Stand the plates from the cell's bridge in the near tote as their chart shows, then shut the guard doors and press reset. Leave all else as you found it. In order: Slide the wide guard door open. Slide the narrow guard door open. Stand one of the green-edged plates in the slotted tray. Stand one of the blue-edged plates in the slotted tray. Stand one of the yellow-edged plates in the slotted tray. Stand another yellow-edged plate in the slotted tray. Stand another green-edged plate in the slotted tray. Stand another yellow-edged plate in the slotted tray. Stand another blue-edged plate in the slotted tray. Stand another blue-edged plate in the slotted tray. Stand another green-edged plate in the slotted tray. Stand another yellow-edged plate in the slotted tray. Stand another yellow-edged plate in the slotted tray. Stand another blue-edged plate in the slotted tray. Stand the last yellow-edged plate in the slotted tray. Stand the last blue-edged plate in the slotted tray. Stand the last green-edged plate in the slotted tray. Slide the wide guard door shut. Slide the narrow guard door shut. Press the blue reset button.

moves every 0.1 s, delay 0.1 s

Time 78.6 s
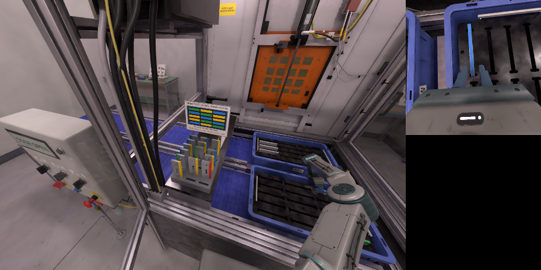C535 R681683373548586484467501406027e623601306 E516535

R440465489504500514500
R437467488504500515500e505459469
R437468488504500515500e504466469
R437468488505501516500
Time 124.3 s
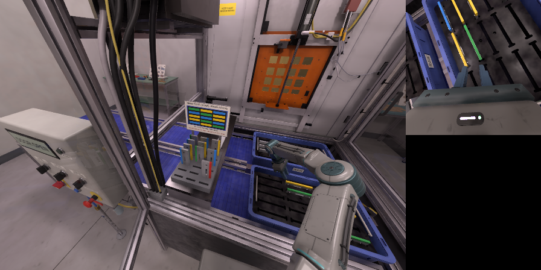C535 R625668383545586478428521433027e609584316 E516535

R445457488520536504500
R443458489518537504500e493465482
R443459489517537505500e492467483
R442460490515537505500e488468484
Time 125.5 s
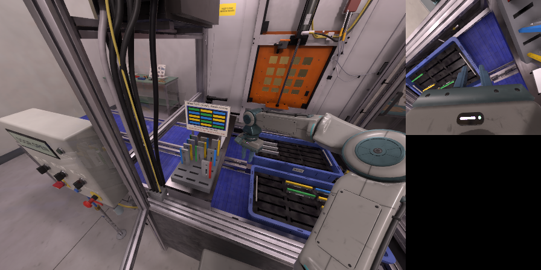C535 R554622372501600494438506578027e590546299 E516535

R431477504504533509500e470485500
R431483510503530508500e469492508
R431487514502528508500e469497515
R430492517501525508500e469504522
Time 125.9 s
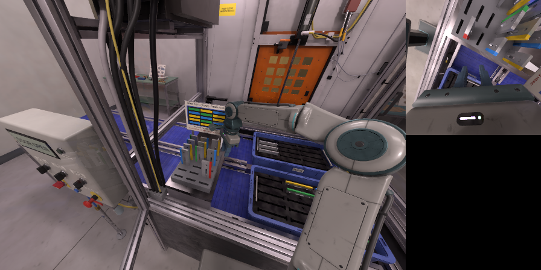C535 R525613375489599501480497598027e577540299 E516535

R431497520500522507500e468509527
R432500523500520507500e466514530
R432502524500519507500e464516530
R434503523499518507500
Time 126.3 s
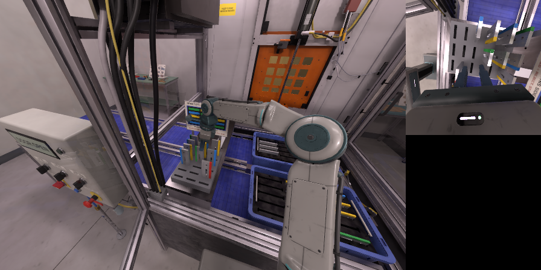C535 R496612383480598505512497599027e564543310 E516535

R438506522499516506500
R454512517500511504500
R471516511501506503500
R487512506
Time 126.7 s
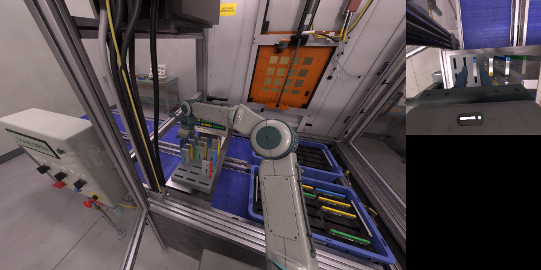C535 R473617391474596508533501595027e547552321 E516535

R495506503
R498502501
R500501500500500500500
hold
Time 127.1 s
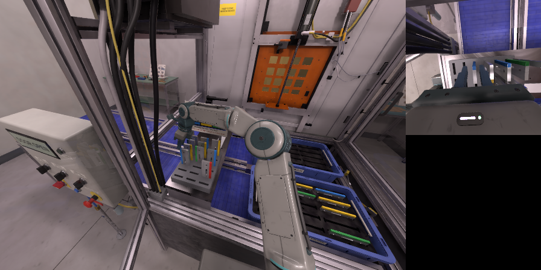C535 R471618392473596509533500594027e545553322 E516535

hold
hold
R500511500
R501523501e503508507
R501528501499500500500e504511509
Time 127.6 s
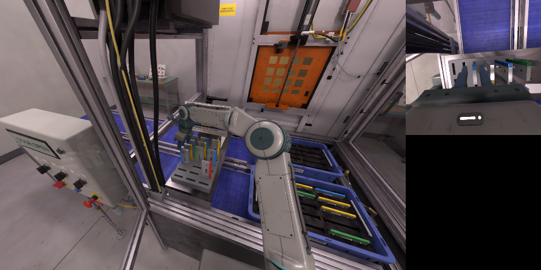C535 R471622392474596509533501594027e545553322 E516535

R501523501
R500514500
R500504500500500500473
hold
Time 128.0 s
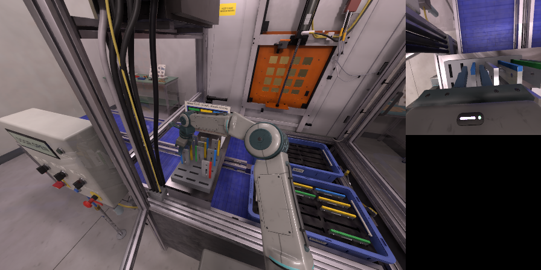C535 R471630392473596508533501594027e546556325 E516535

hold
hold
R500498500
R500488500
R500475500
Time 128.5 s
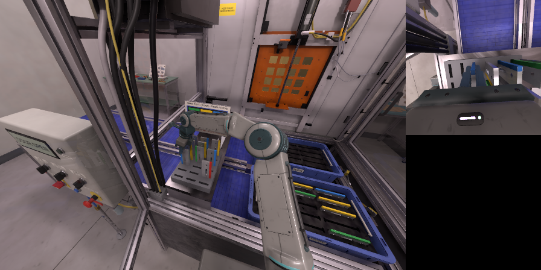C535 R471629392473596508533501594009e546556325 E516535

R501465499
R504463498
R521475493e516486488
R540489487e532482481
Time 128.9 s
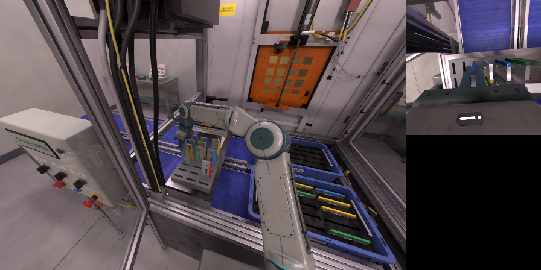C535 R472617392473596508533501594009e545553322 E516535

R556497482e541478474
R562497479e541477468
R563497477e539479465
R564498477e535482464
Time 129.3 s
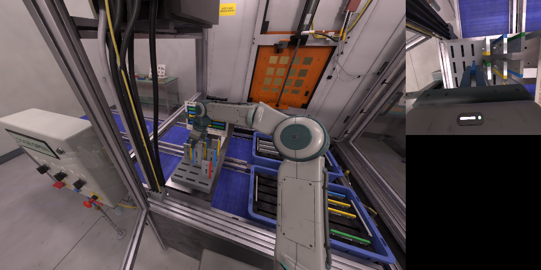C535 R492614386473596509533501594009e561544311 E516535

R564498478e532484463
R564498478499499500500e528486464
R564499478498495498500e526491468
R565502479498489496500e525497475
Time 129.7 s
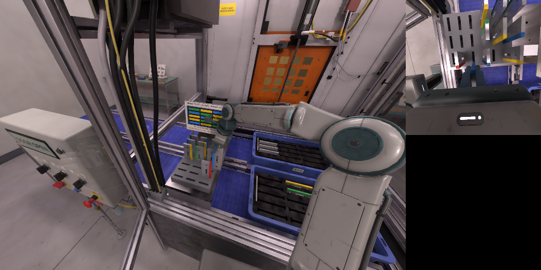C535 R519613376473596508533501594009e575537295 E516535

R565506480496480494500e527504485
R566509480494472492500e527509494
R568511480493466490500e526512499
R568512481493462489500e524513500
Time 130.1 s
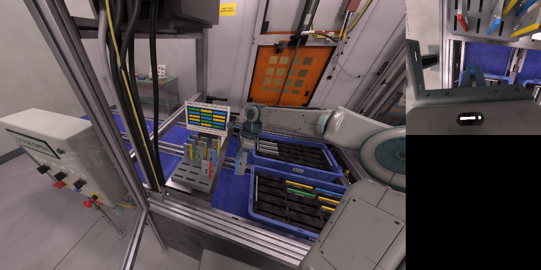C535 R546616367480598498507504600009e585537288 E516535

R568512481493461488500e522512499
R569512482493461488500e520510497
R569512483492462489500e519510495
R569513483490462490500e519510494
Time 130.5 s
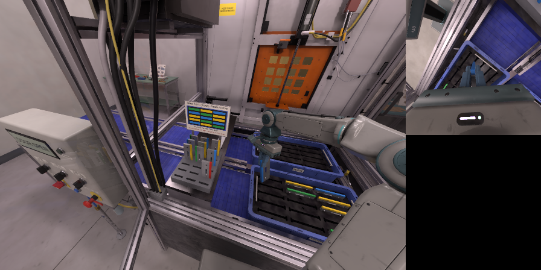C535 R574621359502599484455515588009e595542286 E516535

R569514483488462491500e520512494
R568515483486462492500e520513494
R567517483484463494500e520515496
R566519484482464494500e520516497
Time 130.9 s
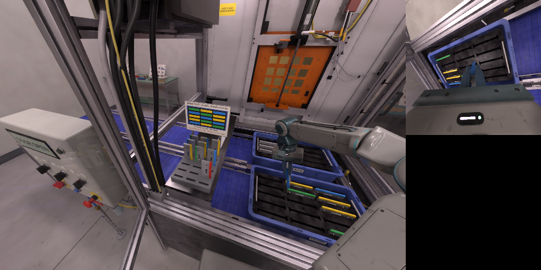C535 R603627352525594476419534549009e603547283 E516535

R566520484479465495500e520518500
R565521485477466495500e519519502
R565522485474467496500e517520505
R564523485472467496500e516521506
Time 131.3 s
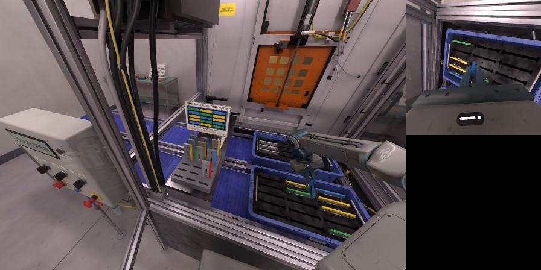C535 R630635345545584468411545493009e612554282 E516535

R563524485470468496500e515522508
R563525486468469496500e514522508
R563525487468469495500e513522507
R562526488469469495500e513522505
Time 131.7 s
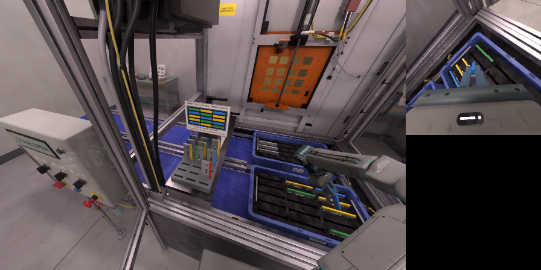C535 R660647337568563462433530432009e620565285 E516535

R556531489472473496500e514524505
R547536492476478497500e514527506
R529536496485486498500e512527507
R513531499494493499500
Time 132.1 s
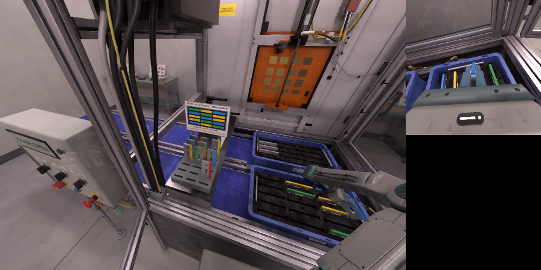C535 R680659333582548468461504408009e624573286 E516535

R504518500
hold
hold
hold
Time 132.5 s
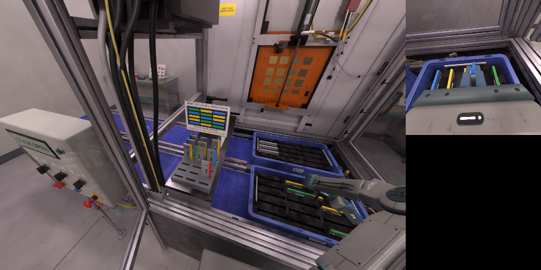C535 R684667332584546471467500406009e627579287 E516535

R500506501
R499513501500500501500
R492514503502500507500
R485512505504500512500
